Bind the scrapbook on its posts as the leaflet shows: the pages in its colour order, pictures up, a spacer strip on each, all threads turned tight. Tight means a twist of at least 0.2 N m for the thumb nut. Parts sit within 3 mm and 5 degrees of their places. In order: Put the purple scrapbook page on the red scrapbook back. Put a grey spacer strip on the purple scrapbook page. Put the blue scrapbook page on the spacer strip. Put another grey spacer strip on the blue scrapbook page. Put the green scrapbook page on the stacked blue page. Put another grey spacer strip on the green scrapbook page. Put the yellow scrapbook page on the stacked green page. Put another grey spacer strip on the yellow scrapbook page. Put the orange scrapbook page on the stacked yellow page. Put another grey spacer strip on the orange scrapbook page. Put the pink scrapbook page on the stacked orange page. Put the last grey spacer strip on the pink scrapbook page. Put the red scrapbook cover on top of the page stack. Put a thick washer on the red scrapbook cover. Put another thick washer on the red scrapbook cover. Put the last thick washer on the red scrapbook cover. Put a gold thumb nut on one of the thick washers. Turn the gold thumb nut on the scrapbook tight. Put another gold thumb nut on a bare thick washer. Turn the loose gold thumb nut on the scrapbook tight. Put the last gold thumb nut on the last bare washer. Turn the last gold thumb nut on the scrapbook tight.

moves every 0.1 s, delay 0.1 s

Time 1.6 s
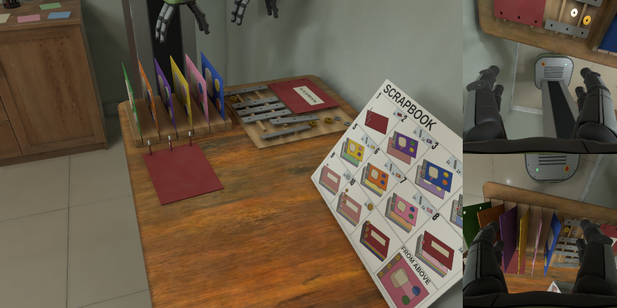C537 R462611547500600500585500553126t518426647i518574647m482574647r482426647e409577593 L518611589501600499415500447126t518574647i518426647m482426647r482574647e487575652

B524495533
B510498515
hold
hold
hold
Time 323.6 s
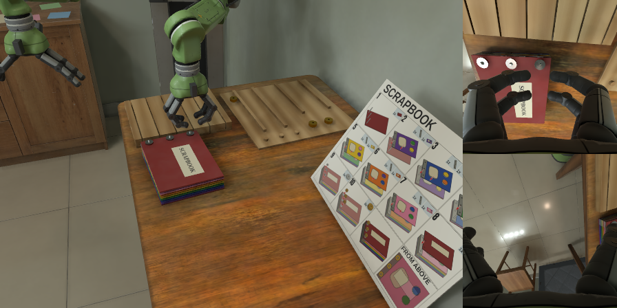C537 R375620476500600500600500505126t518400627i518603629m482601629r482397628e393570550 L470647474500600500592500539027t518521631i518479631m482479631r482521631e491579549

Lt500543514i500459514m500459514r500541514
Lt500535506i500464506m500463506r500537506
Lt500523499i500476500m500476500r500524500
Lt500511499i500487499m500486499r500514499
Lt500506499r500506499
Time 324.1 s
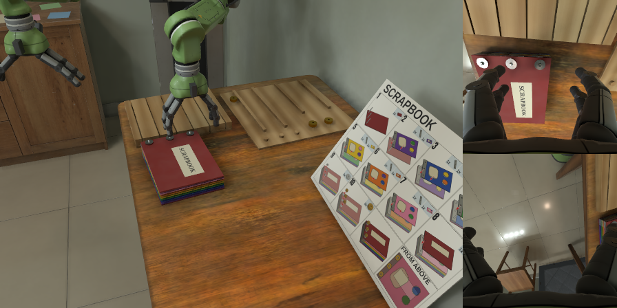C537 R375620476500600500600500505126t518400627i518603629m482601629r482397628e393570550 L470647474500600500592500539120t518568648i518433647m482433647r482568648e491579549

hold
hold
L503499507500497499500t500491500i500505500m500506500r500495500
L506499513499493498500t500487500i500511500m500512500r500489500
L509499520498488498500i500511500r500489500
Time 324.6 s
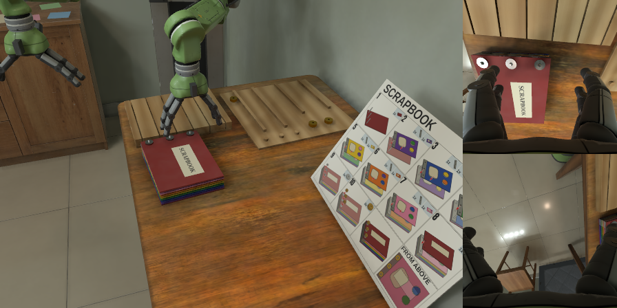C537 R375620476500600500600500505126t518400627i518603629m482601629r482397628e393570550 L470647475500600500591500540126t518572647i518427647m482427647r482572647e491580550

L512499526498485497500t500492499i500510499m500510499r500490499
L513499529499484496500t500494499i500510499m500510499r500490499
L514499529499483496500t500495500i500511500m500511500r500489500
L514499529498482496500t500495500i500512500m500512500r500488500
L514499530499482496500t500494500i500512500m500512500r500488500
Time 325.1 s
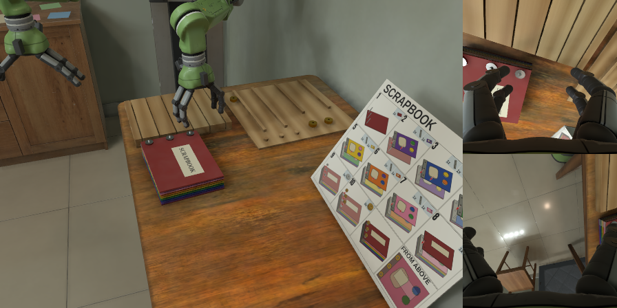C537 R375620476500600500600500505126t518400627i518603629m482601629r482397628e393570550 L476647488507600497578497563096t518557646i518445647m482445646r482555647e494582564

L514499530499482495500t500493500i500512500m500512500r500488500
L514499530499482495500t500492500i500512500m500512500r500488500
L513499530499482496500t500492500i500512500m500512500r500488500
L514499530499483496500t500491500i500512500m500512500r500488500
L514499530499483495500t500491500i500512500m500512500r500488500
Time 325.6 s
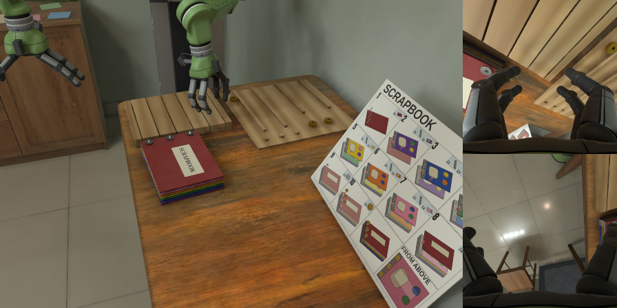C537 R375620476500600500600500505126t518400627i518603629m482601629r482397628e393570550 L483646503515599497552494585069t518547646i518462647m482462647r482538647e498581578

L514499530498482495500t500490500i500505500m500505500r500495500e508500522
L514499530498482496500t500488500i500505500m500505500r500495500e508503522
Re500500499 L514499530499482496500t500488500i500503500m500503500e508505522
Re500498499 L513499529499482496500t500499500i500505499m500504499r500495499e508504520
Re500498500 L514499530499482495500t500497499i500510498m500510498r500490498e508503520
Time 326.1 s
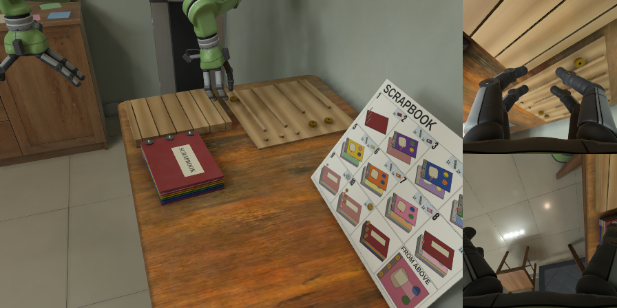C537 R375620476500600500600500505126t518400627i518603629m482601629r482397628e393570550 L491646519523597500522495597042t518530646i518473647m482473647r482527647e503582591

L514499530499482495500t500497500i500501500m500501500r500499500
L514499530499482496500i500503499m500503499r500497499
L514499530499482496500t500500501i500496501m500496501r500505501
L514500529499483496500t500499501i500497501
L512501526498484496500t500499500
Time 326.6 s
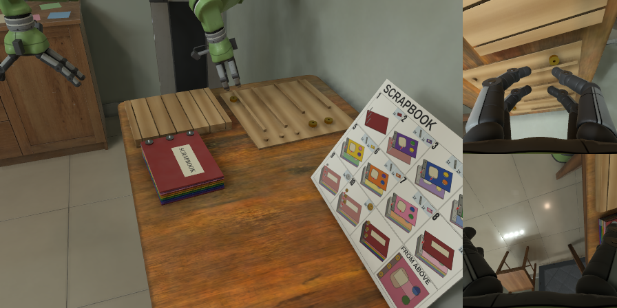C537 R375620476500600500600500505126t518400627i518603629m482601629r482397628e393569550 L498645535529595506489497599033t518526646i518478646m482478646r482522646e507580603

L511504523499486496500
L507510515500491497500i500499500
L504514508500496499500
L501511503
hold
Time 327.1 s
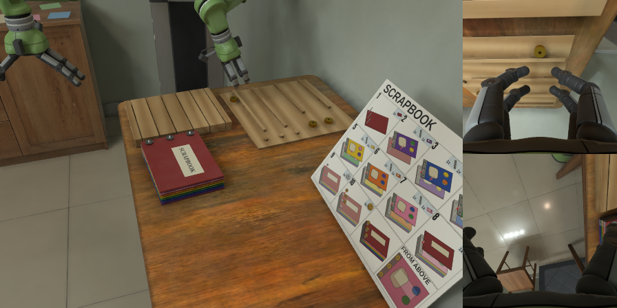C537 R375620476500600500600500505126t518400627i518603629m482601629r482397628e393569550 L502649544532594511469500595035t518525647i518475647m482475646r482525647e510581609

hold
hold
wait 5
L500510501
L499520500
L499523500
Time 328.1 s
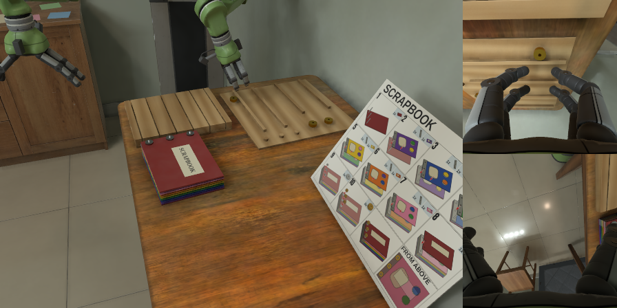C537 R375620476500600500600500505126t518400627i518603629m482601629r482397628e393569550 L502653544532594511469500595035t518525647i518475647m482475646r482526647e510583608

L499521500
L500517501
L500513501
L500507501
hold
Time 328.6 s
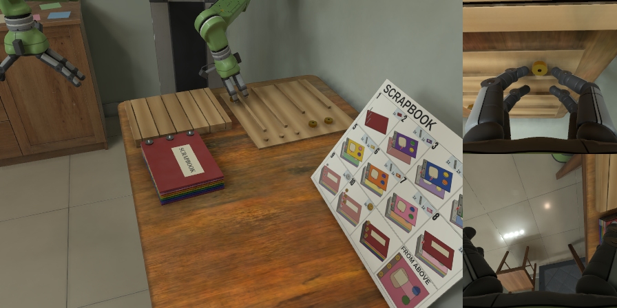C537 R375620476500600500600500505126t518400627i518603629m482601629r482397628e393569550 L502662544532594511469500595035t518525647i518475647m482475646r482526647e509586607

L500500501
Lt500497500i500503500m500502500r500497500
Lt500492500i500509500m500508500r500492500
L501500501500500499500t500488500i500512500m500512500r500488500
Lt500492500i500508500m500508500r500492500
L500500501500500500500t500497498i500505498m500504498r500496498
